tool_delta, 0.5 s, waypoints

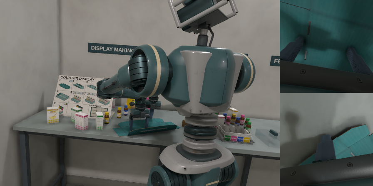R 111 454 1309, -4 100 7, 100 4 -3, 0. L 27 468 1135, 0 100 -1, 89 0 46, 97. Base. Camera 482, 2 21 98, 100 -7 0

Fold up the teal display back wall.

R510493505499498500501 L501498510502500498501 B500500500
